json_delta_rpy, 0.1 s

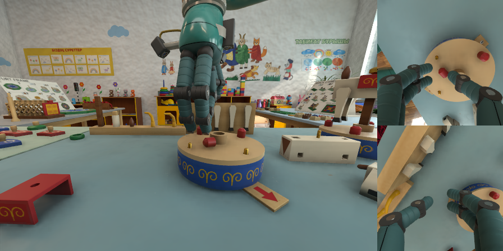R 559 11 123, 0 0 -100, -68 -74 0, 21, tips 0 -20 145, 12 19 147, -12 19 147. L 387 11 91, -4 -1 -100, 96 -29 -3, 24, tips 0 21 145, 12 -20 146, -12 -20 147. Base. Head 6 12. Camera 178 10 128, 97 11 -21, 11 -99 0

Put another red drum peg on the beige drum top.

{"left": {"position": {"x": -0.3, "y": -0.9, "z": -0.5}, "rotation": {"roll": -0.1, "pitch": 0.3, "yaw": 5.2}}}
